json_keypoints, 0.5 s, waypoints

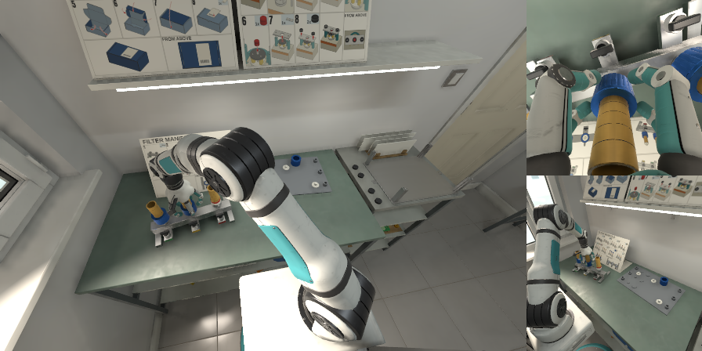R 501 413 122, 0 0 -100, 88 48 0, 66, tips 0 -41 147, 39 -13 147, 24 33 147, -24 33 147, -38 -12 147. Base. Camera 19 176 817, 65 -12 -75, -18 -98 0
{"arm": {"points": [500.3, 413.4, 241.5, 462.9, 392.5, 121.5, 538.2, 433.8, 121.6], "thumb": [0.0, -40.6, 146.9], "index": [39.3, -12.9, 147.3], "middle": [24.1, 33.4, 147.1], "ring": [-24.2, 33.2, 146.8], "little": [-38.4, -12.4, 146.8]}, "base": [0.0, 0.0, 0.000]}

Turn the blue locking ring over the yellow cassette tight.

{"arm": {"points": [501.1, 412.7, 241.4, 499.8, 369.4, 121.4, 502.5, 455.7, 121.3], "thumb": [0.0, -40.7, 146.9], "index": [39.4, -13.0, 147.2], "middle": [24.2, 34.2, 147.0], "ring": [-25.0, 33.6, 146.7], "little": [-38.4, -12.8, 146.7]}}
